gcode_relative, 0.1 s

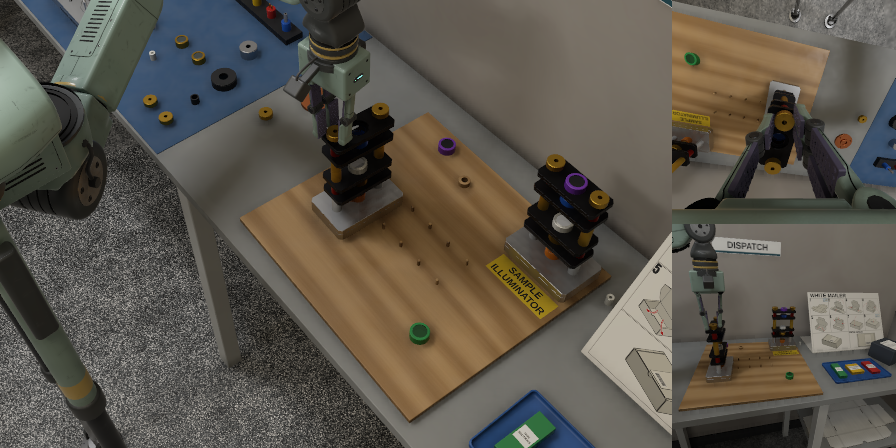R 575 -178 1023, 0 0 -100, -12 99 0, 24. Base. Camera 35 -824 1909, 38 46 -80, 76 -65 -1

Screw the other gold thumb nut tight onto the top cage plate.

G91 G1 X0.7 Y-0.7 Z0.0 A0.0 B0.0 C-11.9 S0.0
